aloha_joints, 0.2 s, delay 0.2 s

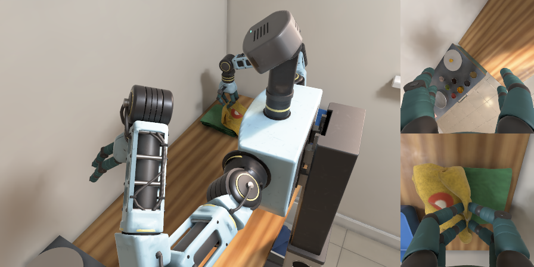R joints 82 86 -101 86 91 -71 3, 407 -537 123, 0 0 -100, 100 -6 0, 1, tips 17 -10 128, 19 7 127, -19 8 128, -19 -8 128. L joints 127 86 -66 133 116 -116 87, 298 311 492, 42 3 -91, -75 -56 -37, 112, tips 19 66 131, 19 -66 131, -19 -66 131, -19 67 131. Torso joints 743. Base. Camera -82 653 987, 37 -68 -63, -89 -45 -4
[2.222, 1.502, -1.147, 2.326, 2.030, -2.030, 1.519, 1.00, 0.019, 0.066, 0.131, 0.019, -0.066, 0.131, -0.019, -0.066, 0.131, -0.019, 0.067, 0.131, 1.434, 1.496, -1.756, 1.495, 1.581, -1.248, 0.060, 0.01, 0.017, -0.010, 0.128, 0.019, 0.007, 0.127, -0.019, 0.008, 0.128, -0.019, -0.008, 0.128, 0.743, 0.000, 0.000, 0.000]

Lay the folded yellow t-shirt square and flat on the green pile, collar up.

[2.218, 1.511, -1.150, 2.336, 2.028, -2.023, 1.517, 1.00, 0.019, 0.066, 0.131, 0.019, -0.066, 0.131, -0.019, -0.066, 0.131, -0.019, 0.067, 0.131, 1.457, 1.416, -1.835, 1.403, 1.613, -1.194, 0.041, 0.00, 0.018, 0.014, 0.114, 0.019, -0.026, 0.101, -0.019, -0.027, 0.100, -0.019, 0.028, 0.100, 0.746, 0.000, 0.000, 0.000]
